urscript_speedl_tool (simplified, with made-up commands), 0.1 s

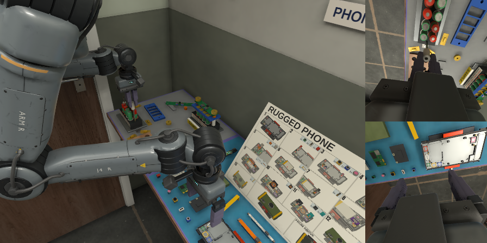R 46 571 389, 0 100 0, 51 0 -86, 94. L -217 560 875, 0 100 0, 86 0 51, 15. Base. Camera 1497, -1 60 80, 100 2 0

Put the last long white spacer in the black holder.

right: speedl(in_tool([0.000, 0.000, 0.000, 0.00, 0.00, 0.00]), a=5)
right: rq_move(0)
left: speedl(in_tool([0.000, 0.000, 0.031, 0.00, 0.00, 0.00]), a=5)
left: rq_move(223)
set_base([0.000, 0.000, 0.00])
